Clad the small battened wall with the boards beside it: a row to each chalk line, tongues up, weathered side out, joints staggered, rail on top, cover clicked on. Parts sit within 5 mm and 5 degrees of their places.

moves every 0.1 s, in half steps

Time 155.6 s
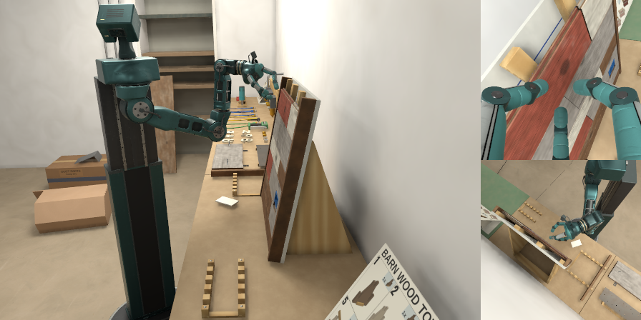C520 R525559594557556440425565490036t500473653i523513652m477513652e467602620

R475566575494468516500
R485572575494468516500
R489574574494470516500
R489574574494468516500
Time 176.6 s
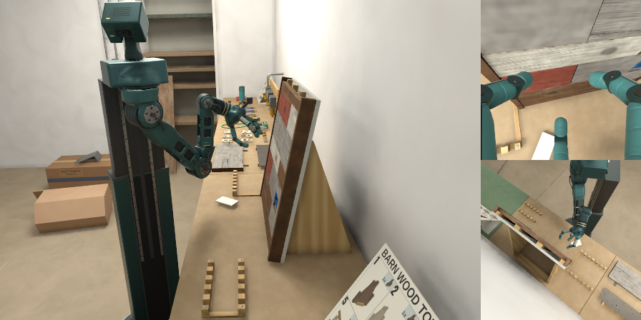C520 R512606601565571475444523420077t500453653i541524652m460523653e452633596

B528500500
B512500500
hold
hold
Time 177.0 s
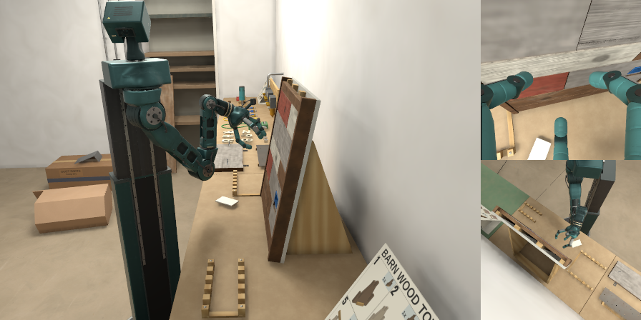C520 R514606598566571474444522420077t500453653i541524652m460523653e456633589

hold
hold
hold
R501496498
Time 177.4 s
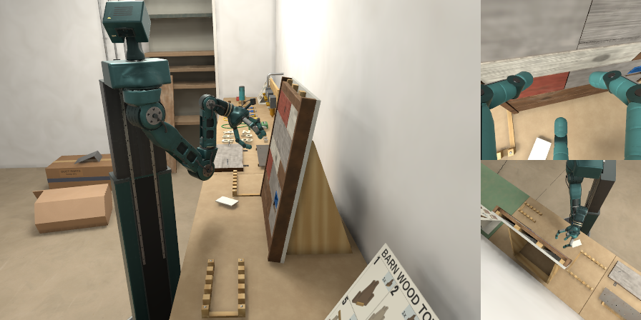C520 R514606598566571474444523420077t500453653i541524652m460523653e456633589

R499486502e500486500
R497474503e498474499
R498462501e500462500
R499450498e506452507
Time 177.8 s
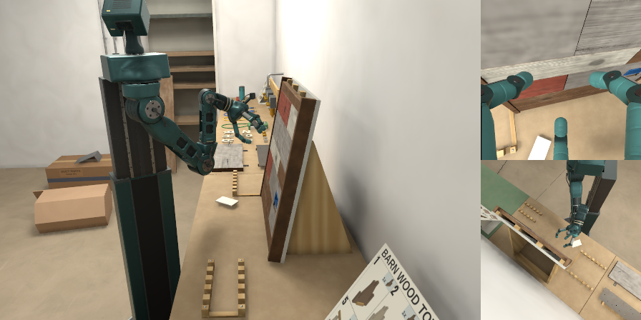C520 R514599598566571474444522420077t500453653i541524652m460523653e456628590

R501450498e505452505
R500454500e503454503
R501460502e499460498
R501458502e500458500
